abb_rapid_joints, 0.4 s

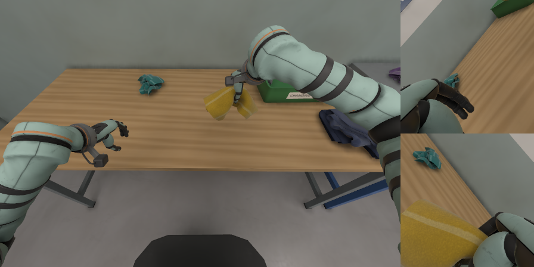R joints 78 51 -48 110 92 -109 94, 541 -112 235, 0 1 -100, 99 14 0, 1, tips 12 28 105, 18 42 105, 4 43 106. L joints 22 49 -3 143 77 -114 74, 423 240 164, 17 -3 -99, -97 17 -17, 34, tips 13 -16 104, 17 -62 105, 3 -63 105. Torso joints 225. Base. Head 0 43. Camera 152 0 542, 62 0 -78, -1 -100 0
T_ROB_R: MoveAbsJ [78.5,51.4,-47.7,109.7,91.6,-108.8,94.4], vmax, fine, tool0;
T_ROB_R: g_MoveTo 1.2;
T_ROB_R: Set_thumb [11.5,28.5,105.2];
T_ROB_R: Set_index [18.4,41.7,105.3];
T_ROB_R: Set_middle [3.9,42.9,106.2];
T_ROB_L: MoveAbsJ [22.3,48.7,-2.7,143.3,76.6,-114.4,74.4], vmax, fine, tool0;
T_ROB_L: g_MoveTo 33.7;
T_ROB_L: Set_thumb [12.5,-16.3,104.4];
T_ROB_L: Set_index [17.4,-62.4,105.3];
T_ROB_L: Set_middle [3.1,-62.8,105.5];
Set_torso [224.8];
Set_base [0.0,0.0,0.0];
Set_head [-0.4,43.0];

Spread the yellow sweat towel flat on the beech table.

T_ROB_R: MoveAbsJ [78.7,51.2,-48.3,110.1,92.1,-109.2,95.5], vmax, fine, tool0;
T_ROB_R: g_MoveTo 0.0;
T_ROB_R: Set_thumb [14.0,43.7,100.5];
T_ROB_R: Set_index [16.8,32.8,101.7];
T_ROB_R: Set_middle [4.1,37.0,103.0];
T_ROB_L: g_MoveTo 33.9;
T_ROB_L: Set_thumb [13.0,-16.8,103.8];
T_ROB_L: Set_index [17.4,-62.4,105.2];
T_ROB_L: Set_middle [3.1,-62.9,105.4];
Set_base [0.0,0.2,0.0];
Set_head [-0.1,43.1];
